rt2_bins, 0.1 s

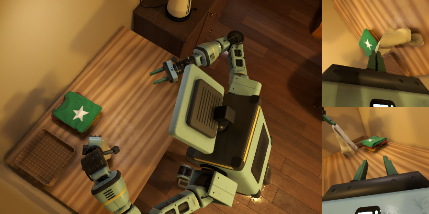R 523 -179 179, 72 66 -22, 68 -74 0, 45. L 620 273 284, 36 -48 -80, -25 78 -57, 3. Base. Camera 348 463 1412, 6 -38 -92, -92 -38 10

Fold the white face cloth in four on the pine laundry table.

0 128 128 128 128 128 128 151 127 120 136 119 125 133 255 128 128 128
